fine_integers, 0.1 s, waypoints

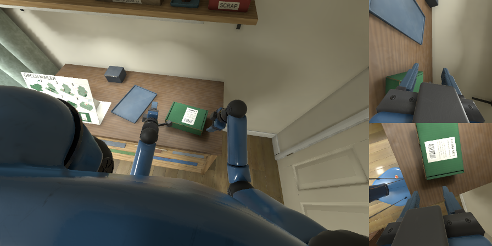R 485 9 174, 11 33 -94, 99 1 12, 60. L 463 335 192, 84 38 -38, 46 -11 88, 60. Base. Camera 93 23 833, 46 16 -87, 33 -94 0
48499,881,17379,-20581,-21192,-4774,6026,46313,33517,19150,15119,17209,13926,6004,0,0,0

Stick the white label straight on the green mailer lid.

47180,-4182,19044,-20412,-21103,-5209,6026,46487,34417,19935,15108,17218,13945,6004,59,-44,-1
